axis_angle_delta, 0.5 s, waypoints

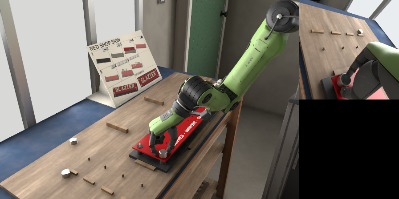R 487 -306 66, 0 0 -100, 82 -57 0, 12, tips 14 27 124, 16 65 125, 7 44 72, -10 42 64. Base. Camera 982 127 579, -63 -63 -45, -71 71 1

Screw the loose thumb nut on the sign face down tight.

position: 0.0 0.0 0.0; rotation: -0.51 0.40 -0.76 0.1; gripper: 0.3; thumb: -1.5 0.7 0.0; index: 1.4 -0.6 0.0; middle: 0.0 0.0 -0.1; ring: 0.0 0.0 -0.1
base: 0.0 0.0 0.0
